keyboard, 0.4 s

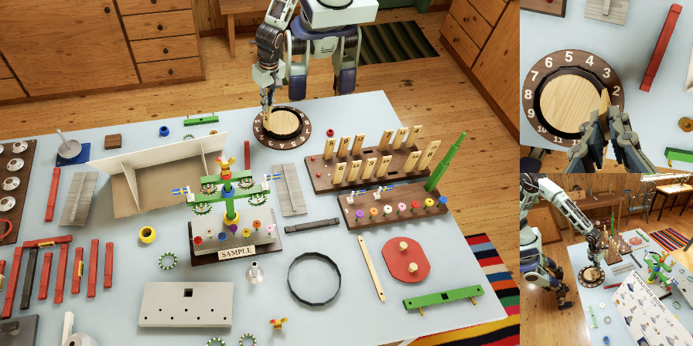R 30 960 987, 0 100 0, -81 0 -59, 9. Base. Camera 1108, 0 81 58, 100 0 0

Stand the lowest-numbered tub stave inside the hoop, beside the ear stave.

> d1 f3 w2 x8
